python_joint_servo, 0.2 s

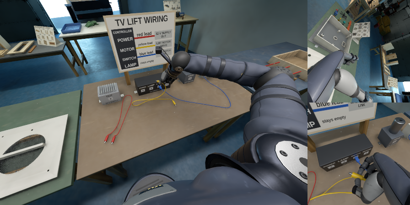R joints 84 62 -82 116 60 -77 114, 555 -240 170, 17 47 -87, 68 -69 -24, 2, tips 18 33 107, 19 57 108, 7 43 69, -10 41 61, -22 40 55. L joints 30 105 4 133 -127 90 0, 452 470 479, 99 10 -11, 13 -91 40, 96, tips 15 12 123, 21 -106 124, 4 -106 125, -13 -107 122, -28 -104 102. Torso joints 694. Base. Head -22 49. Camera 122 -29 562, 60 -24 -76, -37 -93 0
right.servo_j([1.460, 1.079, -1.426, 2.029, 1.046, -1.338, 1.990])
right.gripper.move(0.002)
right.move_thumb(0.018, 0.033, 0.107)
right.move_index(0.019, 0.057, 0.108)
right.move_middle(0.007, 0.043, 0.069)
right.move_ring(-0.010, 0.041, 0.061)
right.move_little(-0.022, 0.040, 0.055)
left.servo_j([0.516, 1.837, 0.065, 2.315, -2.209, 1.564, 0.006])
left.gripper.move(0.096)
left.move_thumb(0.015, 0.012, 0.123)
left.move_index(0.021, -0.106, 0.124)
left.move_middle(0.004, -0.106, 0.125)
left.move_ring(-0.013, -0.107, 0.122)
left.move_little(-0.028, -0.104, 0.102)
torso.move(0.694)
base.move(0.000, 0.000, 0.000)
head.move(-0.380, 0.861)

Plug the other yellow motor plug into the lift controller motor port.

right.servo_j([1.419, 1.078, -1.442, 2.006, 0.985, -1.381, 2.124])
right.gripper.move(0.001)
right.move_thumb(0.018, 0.035, 0.106)
right.move_index(0.019, 0.054, 0.107)
right.move_middle(0.007, 0.043, 0.068)
right.move_ring(-0.010, 0.041, 0.060)
right.move_little(-0.021, 0.040, 0.055)
left.servo_j([0.514, 1.837, 0.066, 2.315, -2.209, 1.564, 0.007])
